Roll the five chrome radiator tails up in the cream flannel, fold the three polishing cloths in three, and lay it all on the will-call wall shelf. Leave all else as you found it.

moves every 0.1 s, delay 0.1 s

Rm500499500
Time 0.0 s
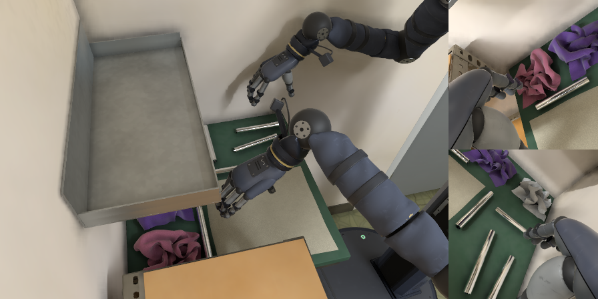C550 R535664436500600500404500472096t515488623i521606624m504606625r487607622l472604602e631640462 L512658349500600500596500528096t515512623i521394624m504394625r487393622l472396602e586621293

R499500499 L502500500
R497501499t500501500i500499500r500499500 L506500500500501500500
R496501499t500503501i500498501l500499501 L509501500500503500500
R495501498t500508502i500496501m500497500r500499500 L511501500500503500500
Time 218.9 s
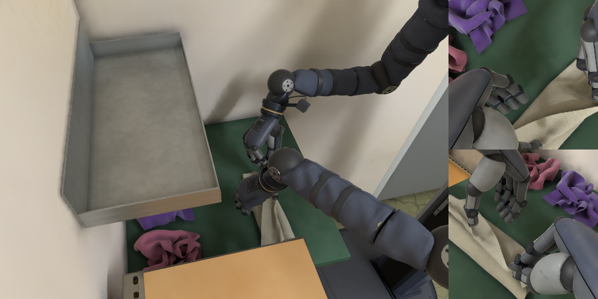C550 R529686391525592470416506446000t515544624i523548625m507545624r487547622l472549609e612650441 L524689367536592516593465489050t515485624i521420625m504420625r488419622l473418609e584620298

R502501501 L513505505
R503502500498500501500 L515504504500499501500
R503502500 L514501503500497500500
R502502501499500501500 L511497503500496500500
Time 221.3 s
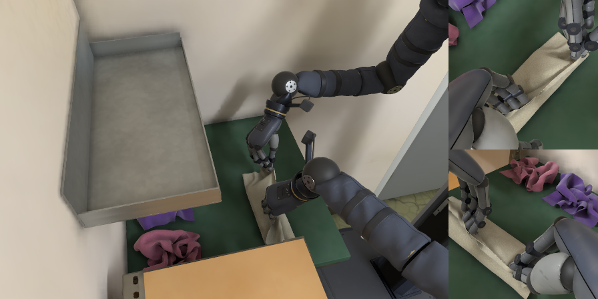C550 R530687391522591466415501447000t515544624i523548625m507545624r487547622l472549609e616651441 L541689363536591521593466489050t515485624i521420625m504420625r488419622l473418609e593625284

L503500489
L503500491
L502500493
L501500495
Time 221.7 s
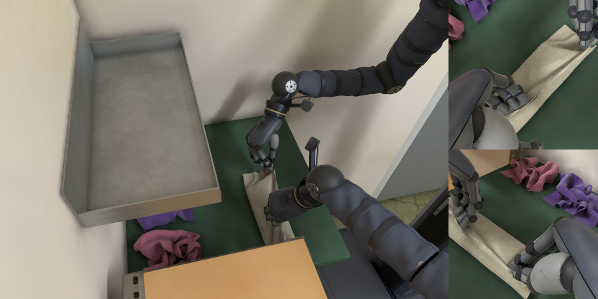C550 R531687391522591466415501447000t515544624i523548625m507545624r487547622l472549609e616651441 L542689359536591521593466489050t515485624i521420625m504420625r488419622l473418609e594625280

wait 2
L500500500
hold
L500500499r500503500l500502500
L501500497i500501500m500501500r500501500l500501500
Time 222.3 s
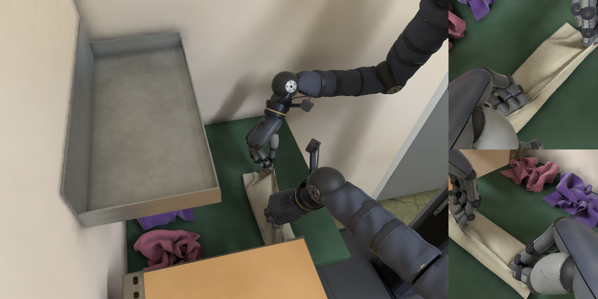C550 R530687391522591466415501447000t515544624i523548625m507545624r487547622l472549609e616651441 L542689358536591521593465489050t515485624i521420625m504420625r488420622l473418609e595625279

L501500495499499501500i501500500m499500500r500503500l500502500
L501501493499498502500t500495500i500502500m500501500r500504500l500504500
L502501492498498503500t500497500i500503500m500503500r500502500l500502500
L502500491498498503500t500496500m500502500r500503500l500503500
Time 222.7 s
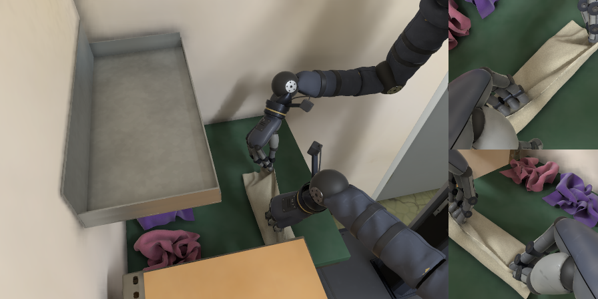C550 R530687391522591466415501447000t515544624i523548625m507545624r487547622l472549609e616651441 L542690355534592521594467492047t515483624i521421625m504421625r488424622l472422609e596625278

L502500491498498502500t501490499i500506500m500504500r500504500l500503500
L502501490497497502500t500498500i500501500m500501500l500504500
L502501490497497502500t500494499i500504500m500503500r500504500l500504500
L502501493498498502500t500504500i500500501m500501500r500498500l500498500
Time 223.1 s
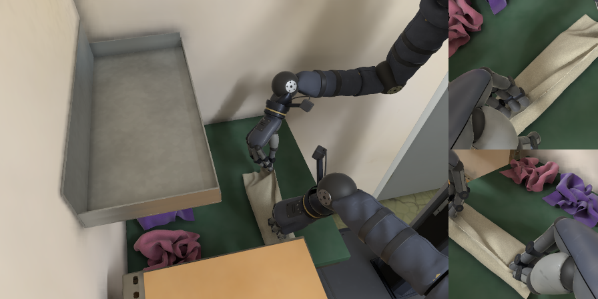C550 R530687391522591466415501447000t515544624i523548625m507545624r487547622l472549609e616651441 L543690350529594518596471497037t515477624i521426625m504424625r488428622l472426609e598625274

L501501495499499502500t500501500i500503500m500504500r500500499l500500499
L499501497t500498500m500501500r500503500l500503500
L498501499t500499501i500505500m500503500r500504500l500503500
L497501500t500498500i500502500m500501500r500505500l500505500
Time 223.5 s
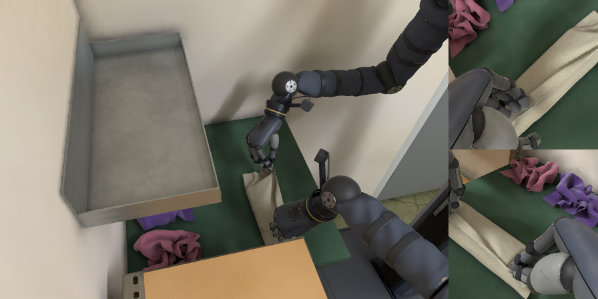C550 R531687391522591466415501447000t515544624i523548625m507545624r487547622l472549609e616651441 L543690349527595518596473498034t515477624i521428625m504427625r488429622l472427609e599625273

L497501500500500501500t501489498i500507499m500504499r500504500l500504500
L497500500t500496500i500504500m500505500
L498500499i500505500r500504500l500504500
L497500499500500501500t499500501i500503500m500504500
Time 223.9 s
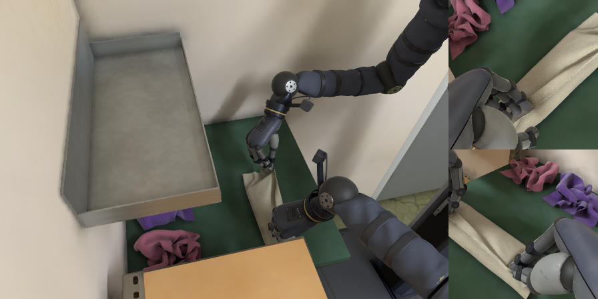C550 R530687391522591466415501447000t515544624i523548625m507545624r487547622l472549609e616651441 L542691349526595518596474498023t516471623i521434625m504432625r488434622l472432609e599625274

L497501500t499498500i500505500m500505500r500505500l500505500
L498501500t500496500i500504500
L498501500t500496500i500504500m500504500r500505500l500505500
L497501500500500501500i500504500m500505500
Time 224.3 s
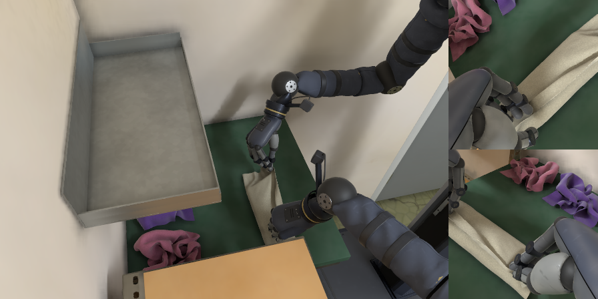C550 R530687391522591466415501447000t515544624i523548625m507545624r487547622l472549609e616651441 L540691349526595518597474498016t515469624i521439625m504437625r488439622l472437609e598625274

L497501500t500497500i500505500r500505500l501505500
L497501500500500501500t500496500i500505500m500504500r500505500l501505500
L497500500i500505500m500505500r500505500l500505500
Lt500496500i500505500r500506500l500505500
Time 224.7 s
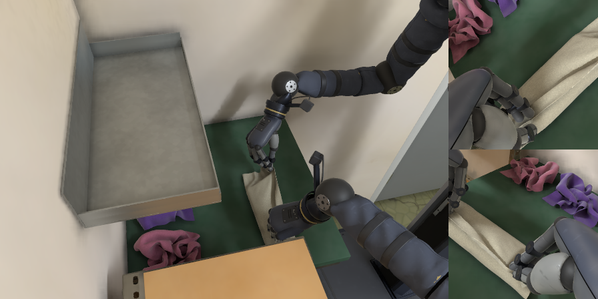C550 R530687391522591466415501447000t515544624i523548625m507545624r487547622l472549609e616651441 L539691349524595517597476498007t515465624i521445625m504442625r488445622l473443609e598625275

L500500500t500496500i500505500m500505500r500506500l500505500
Lt500496500i500506499m500505500r500506500l500505500
Lt500496500m500505500l500504500
Lt500495500i500504499m500505500l500503500
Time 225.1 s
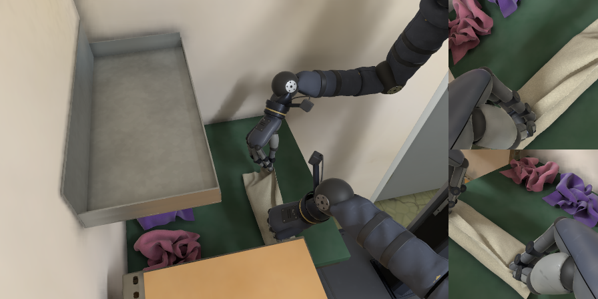C550 R530687391522591466415501447000t515544624i523548625m507545624r487547622l472549609e616651441 L539691349524595517597476498000t515461624i521450626m504448625r488452622l472449609e598625275

Lt500494500m500505500
Lt500493500
Lt500493499
Lt501489495i499507497m500503498
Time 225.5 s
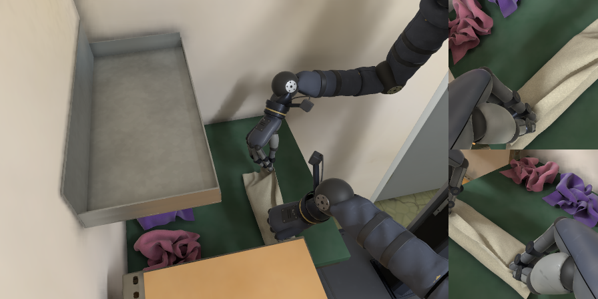C550 R530687391522591466415501447000t515544624i523548625m507545624r487547622l472549609e616651441 L539691349524595517597476498000t515459626i522449626m504452626r488453622l472451609e598625275

Lt502475490i498515494m501507496
Lt504464482i497521490m501510494
Lt505463481i497522489m501510494
Li496522489
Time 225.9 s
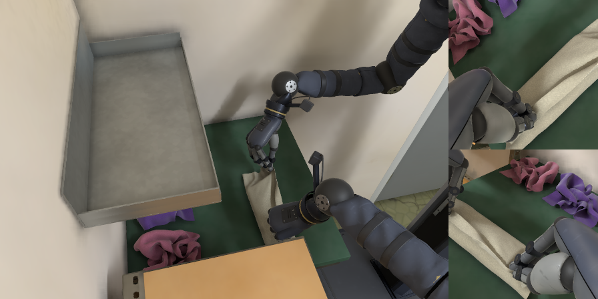C550 R530687391522591466415501447000t515544624i523548625m507545624r487547622l472549609e616651441 L539691349524595517597476498000t515455624i522449626m507453626r488453622l472451609e598625275

hold
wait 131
L500499500500500501500t503466482i496522490
L501498500499500503500t502475488i497517492m497507496r500498500l500498500
L502497500499499504500t500494496i498505497m497498498r500493500l500495500
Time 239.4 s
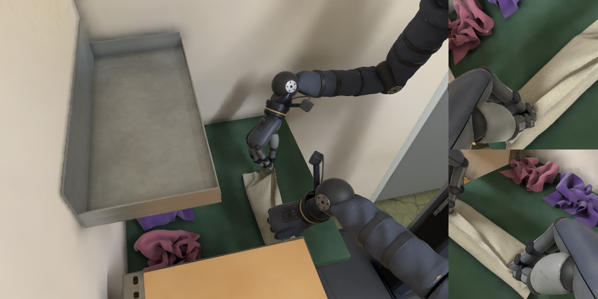C550 R530687391522591466415501447000t515544624i523548625m507545624r487547622l472549609e616651441 L539691349523596517597477498000t516454624i523448626m507453625r488453622l472451609e598625275

L502497500499499504500t500504500i499500499m498495500r500494500e501499498
L502497500498499505500t501512501i500495499m500491501r500492500l500491500
L502496501497499506500t500506501i500498500m500494501r500497500l500495500
L503495501497499507500t500511500i500490500m500490500r500492500l500491500
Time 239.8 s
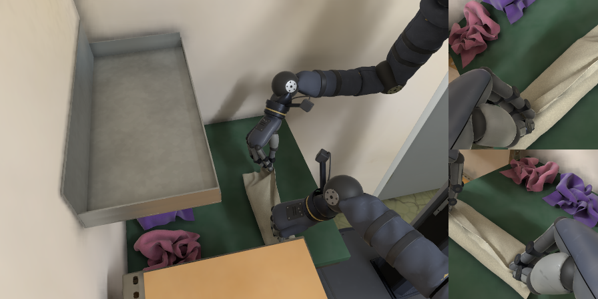C550 R530687391522591466415501447000t515544624i523548625m507545624r487547622l472549609e616650441 L539690349516598515599484500000t515460624i522446625m504446625r488445622l472444609e599626274

L503494501497499508500t500503500i499497500m500496500r500497500l500497500
L502495501497499508500t500509500i499492500m500492500r500491500l500492500
L502497501497499508500t500503500i500498500m500497500r500496500l500496500
L503499502498498508500t500507500i500493500m500493500r500493500l500492500
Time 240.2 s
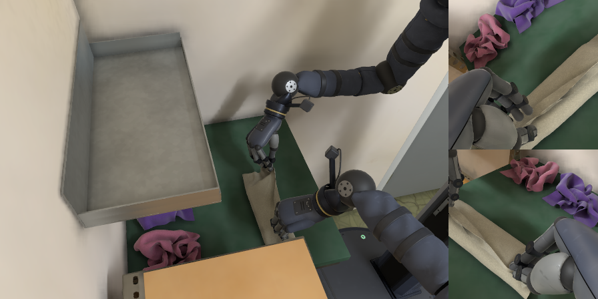C550 R531687391522591466415501447000t515544624i523548625m507545624r487547622l472549609e616650441 L540688349504599511600496502015t515468625i521438626m504438625r488438622l472436609e601627273

L503501502498498508500t500502500i500498500m500497500r500498500l500497500
L502501502498498508500t500506500i500494500m500494500r500494500l501494500
L503501502498498508500t500503500i500497500m500498500r500497500l501498500
L503502502498498508500t500506500i500494500m500495500r500494500l500495500e504505503
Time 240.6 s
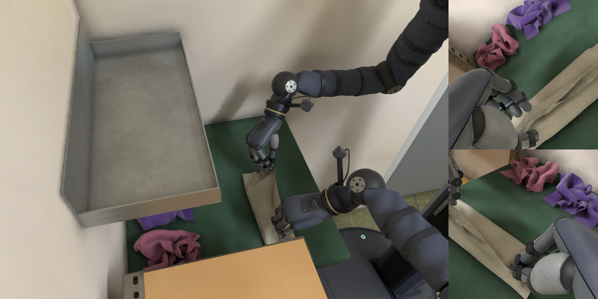C550 R531687391522591466415501447000t515544624i523548625m507545624r487547622l472549609e616650441 L540688349491599507599509505026t515473625i521433626m504433625r488432622l472430609e604630274

L503502503497498508500t500503500i500498500m500498500r500498500l500498500
L502501502497498508500t500505500i500495500m500495500r500495500l500495500
L502502502498498508500i500498500m500497500r500498500l500497500
L501504502497497508500t500505500i500496500m500495500r500496500l500496500
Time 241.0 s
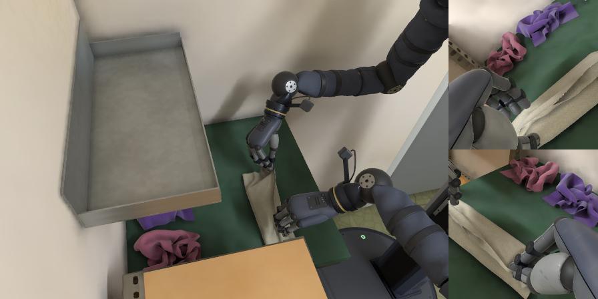C550 R530687391522591466415501447000t515544624i523548625m507545624r487547622l472549609e616651441 L541688350479598503597521508035t515478624i521428626m504428625r487427622l473426609e606633276

L500506502497497508500t500503500m500498500
L499508503497497507500
L498508502497497505500t501496500i500503500m500504500r500503500l500503500
L496506501498498503500t501493499i500504499m500502499
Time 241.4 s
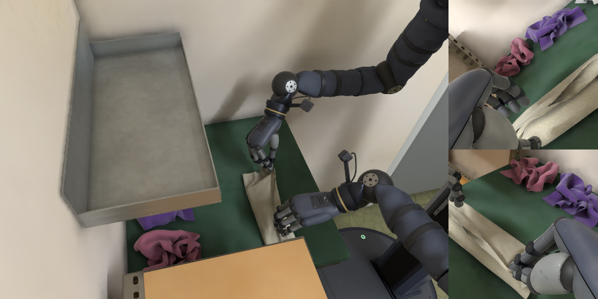C550 R531687391522591466415501447000t515544624i523548625m507545624r487547622l472549609e616651441 L540691351468595498594532511041t514481624i521425626m504425625r487425622l472423609e609637280

L495504500499499502500t500496500i500504500m500503500r500504500l500502500
L495502499t500495500i500503500r500504500l500504500
L496501499t501487497i500507499m500504499
Lt500498500i500502500m500501500
